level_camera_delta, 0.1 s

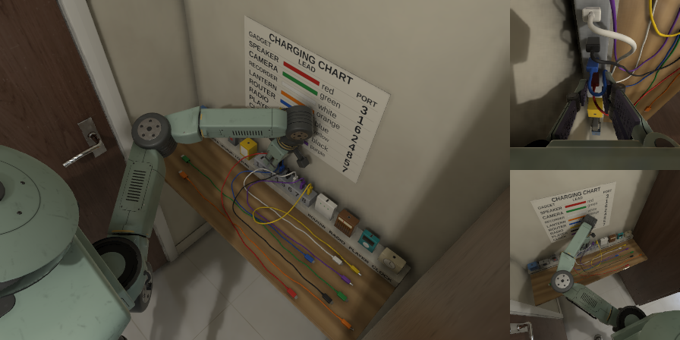R 68 862 716, -19 94 29, -72 6 -69, 24. Base. Camera 960, 1 79 62, 100 -1 0

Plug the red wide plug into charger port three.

R502487496500499500506 B500500500
